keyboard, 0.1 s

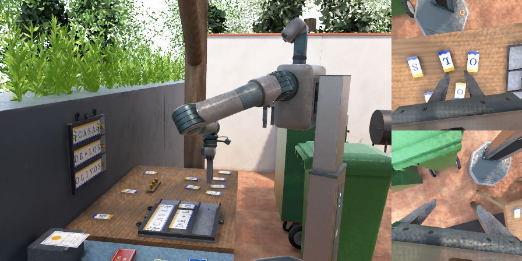R 482 331 2051, 0 100 0, -56 0 -83, 128. L 75 514 1484, 0 100 -1, -13 -1 -99, 46. Base. Camera 1367, 0 18 98, 100 -1 0

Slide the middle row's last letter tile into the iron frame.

L> d9 w22
